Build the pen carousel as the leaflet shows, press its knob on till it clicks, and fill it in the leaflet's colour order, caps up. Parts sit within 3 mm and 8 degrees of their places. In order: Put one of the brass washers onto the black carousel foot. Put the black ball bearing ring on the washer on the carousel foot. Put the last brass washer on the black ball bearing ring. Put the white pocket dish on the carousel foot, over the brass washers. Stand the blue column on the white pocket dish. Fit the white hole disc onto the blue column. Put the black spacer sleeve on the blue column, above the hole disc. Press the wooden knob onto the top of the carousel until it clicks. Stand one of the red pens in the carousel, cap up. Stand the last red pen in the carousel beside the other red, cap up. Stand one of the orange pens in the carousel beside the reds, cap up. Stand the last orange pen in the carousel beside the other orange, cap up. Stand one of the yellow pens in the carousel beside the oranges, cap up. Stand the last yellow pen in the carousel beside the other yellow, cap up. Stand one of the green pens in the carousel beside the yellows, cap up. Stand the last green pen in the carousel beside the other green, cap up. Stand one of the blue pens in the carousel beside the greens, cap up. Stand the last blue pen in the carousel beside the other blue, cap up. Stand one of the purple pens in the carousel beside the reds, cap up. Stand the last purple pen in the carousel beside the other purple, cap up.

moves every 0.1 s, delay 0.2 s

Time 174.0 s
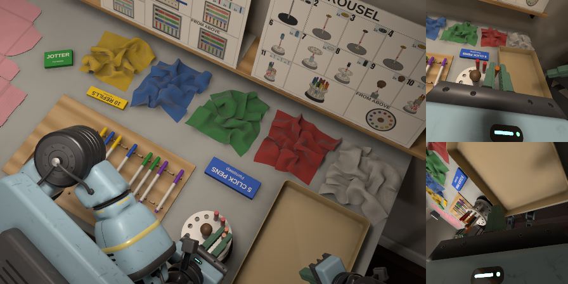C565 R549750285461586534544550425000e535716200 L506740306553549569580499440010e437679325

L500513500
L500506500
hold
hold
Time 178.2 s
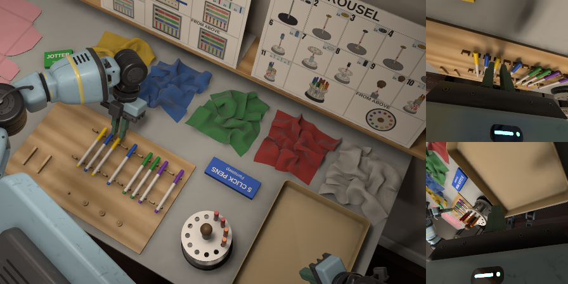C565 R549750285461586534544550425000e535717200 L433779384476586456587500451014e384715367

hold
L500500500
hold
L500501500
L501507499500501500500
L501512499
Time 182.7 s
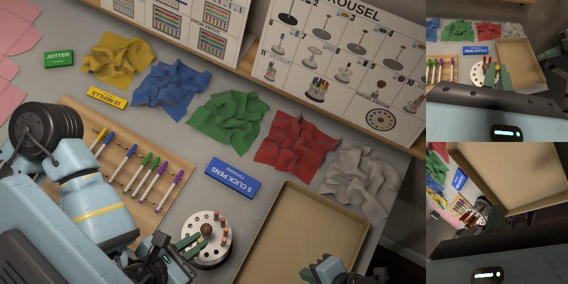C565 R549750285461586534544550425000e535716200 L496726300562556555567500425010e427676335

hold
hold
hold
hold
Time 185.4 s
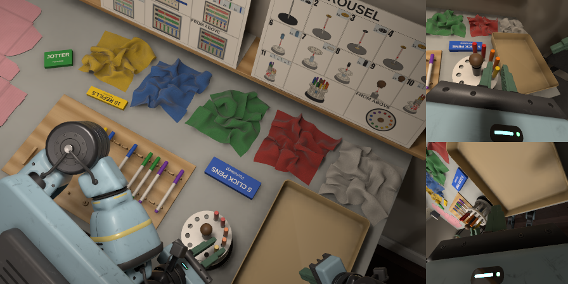C565 R549750285461586534544550425000e535717200 L503749302566550556566499425015e437690334

hold
L499493499
L496485500500500501500
L488481508497499504500
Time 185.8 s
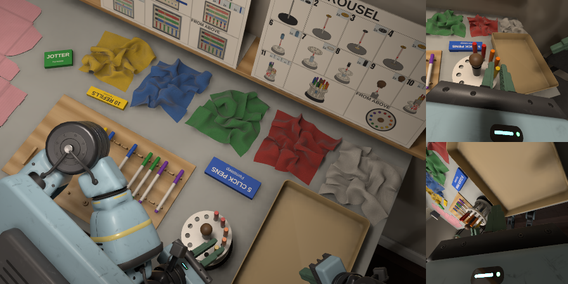C565 R549750285461586534544550425000e535717200 L502749302566550556566499425014e437690334

L480481519494498507500e471486521
L472484530491497510500e458487530
L468488537489496513500e451494534
L466491540488495514500e447500534
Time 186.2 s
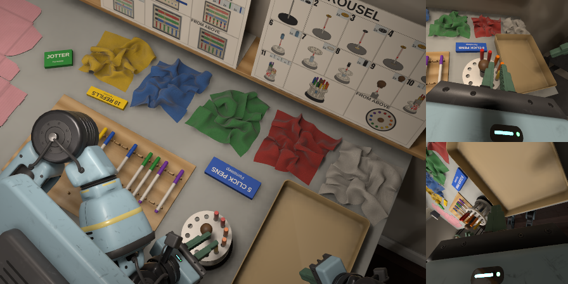C565 R549750285461586534544550425000e535716199 L498742306562557555567499425014e429685339

L466493540487495514500e447504530
L466499538487496513500e450509525
L467504538487496513500e453511521
L467511538487495513500
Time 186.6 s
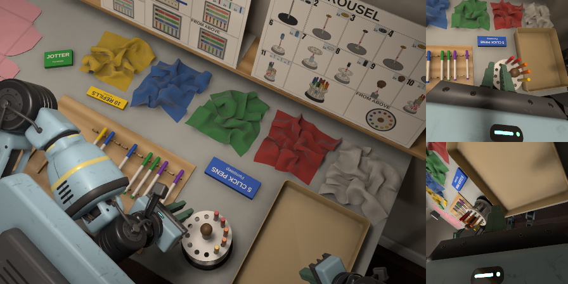C565 R549750285461586534544550425000e535717200 L483738322546576545571499430014e407684353

L467515538487495513500
L468520537487496513500
L468522536486496512500
L468523535486495512500
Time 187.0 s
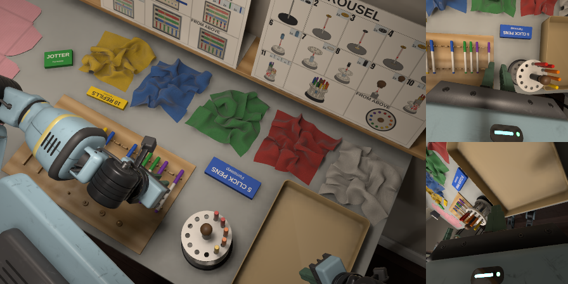C565 R549750285461586534544550425000e535716199 L468742338528591530576499435014e388691362

L468523536486496512500e474516504
L468523536486496512500
L468523536486496512500
L468523536486496512500
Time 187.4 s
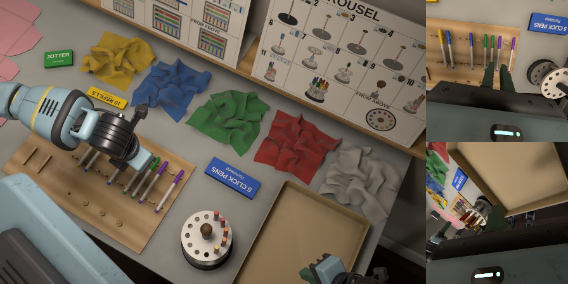C565 R549750285461586534544550425000e535716199 L454752354510599511579499439014e374700365

L468523536486496511500
L469523536485496510500e497509501
L469522535485496510500
L469522535486496511500
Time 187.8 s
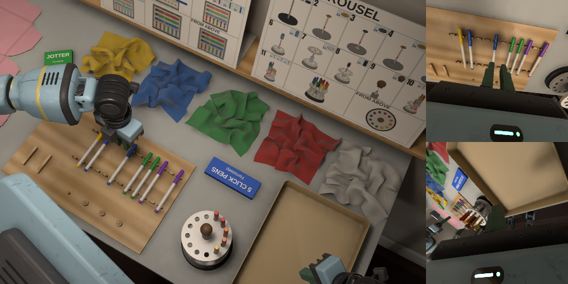C565 R549750285461586534544550425000e535716199 L440762370493599489583499444014e368707366

L470524533486496510500
L477526526487497509500
L484526518490497507500
L493516509495499504500
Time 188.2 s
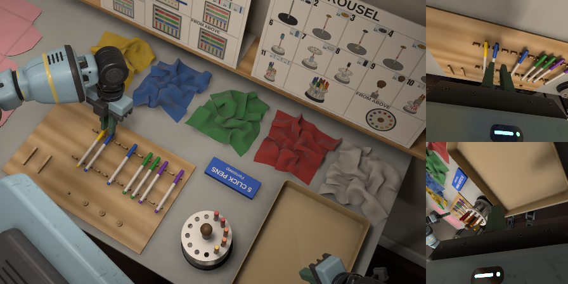C565 R549750285461586534544550425000e535716199 L426772385481592466586499449014e371712366

L498505502499500501500
L500500500500500500500
hold
hold
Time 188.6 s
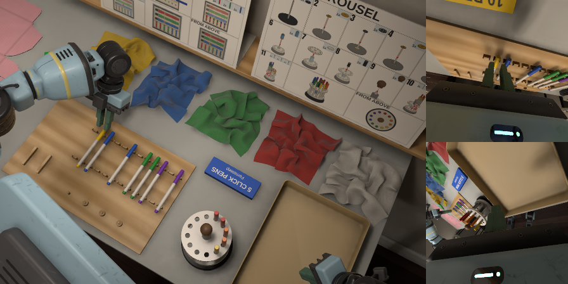C565 R549750285461586534544550425000e535716199 L422779390476587456587500451014e376716367

hold
L501506500
L501512500
L500513501500501500500
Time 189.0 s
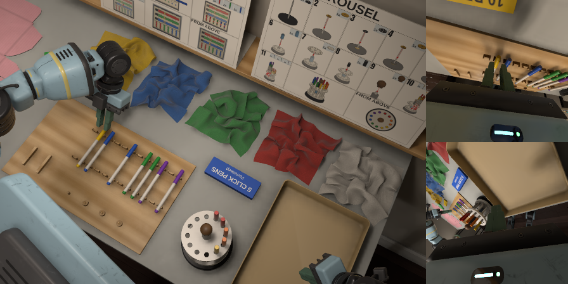C565 R549750285461586534544550425000e535716200 L422779390476587456587500451014e376716367

L500510501
L500508500
L500507500
L500504500
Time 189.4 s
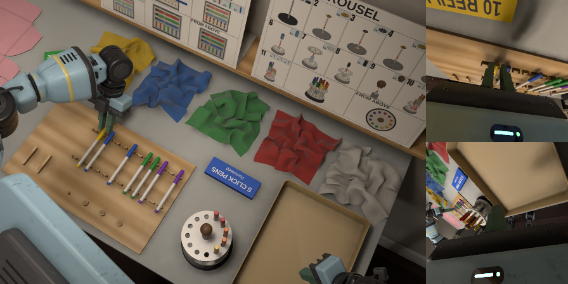C565 R549750285461586534544550425000e535716200 L422784390475587456587500451014e378718367

hold
L500500500500500500486
hold
hold
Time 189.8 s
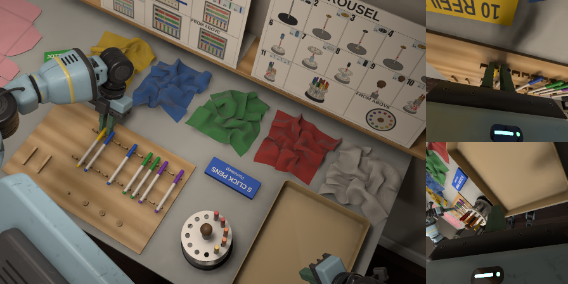C565 R549750285461586534544550425000e535716200 L422785390475587457587500451014e378719367

hold
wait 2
L500493500
L502486498501500500500e496489499
L509479489505502497500
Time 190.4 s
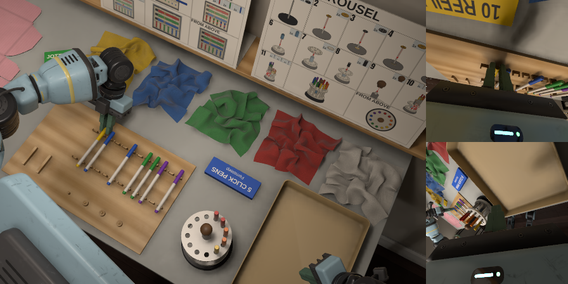C565 R549750285461586534544550425000e535716200 L422785390475587456587500451010e378719367

L516474479510504494500
L523471472513506491500
L527471468515507490500
L528471466515507489500
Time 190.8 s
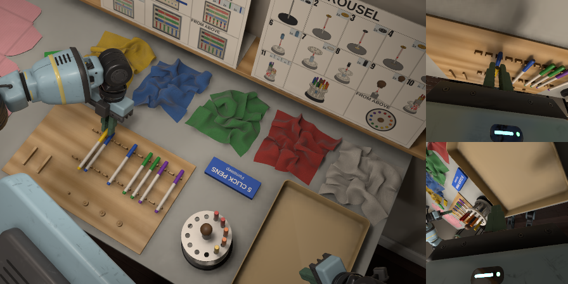C565 R549750285461586534544550425000e535717200 L427776384479592467585500447010e373713367

L528471465515507488500
L529471465514508488500e499486498
L529470465514508487500e503484498
L529471466514507487500e506484498
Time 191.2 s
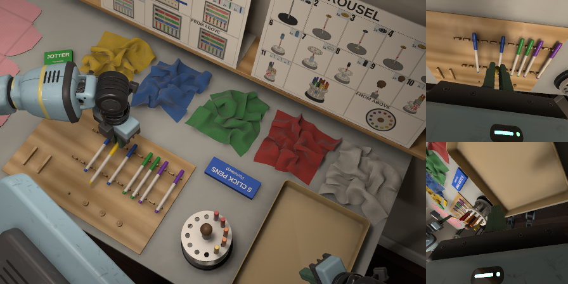C565 R549750285461586534544550425000e535717200 L440763369493599491578500438010e367708366

L529472466514507487500e510484498
L529472465513508487500e515482497
L529470465513508486500
L529470465512508485500
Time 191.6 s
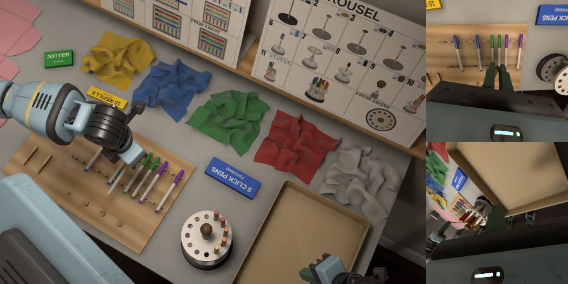C565 R549750285461586534544550425000e535717200 L452750354512598513571500430010e371701365

L529471465512508485500
L530471465512508485500
L530472465511508485500
L530475464511508484500
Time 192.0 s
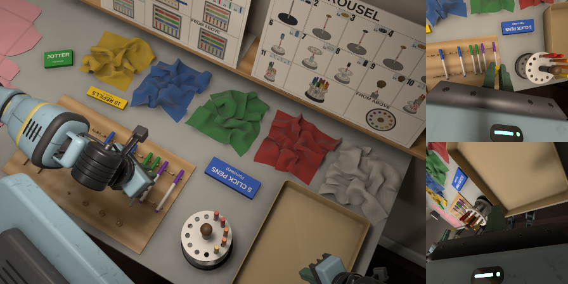C565 R549750285461586534544550425000e535716200 L465737338535589529562500422010e379693363

L531479462510507483500e534491491
L533486460510508483500e540493488
L534494458509508483500e544495485
L535501457508507484500e548495480
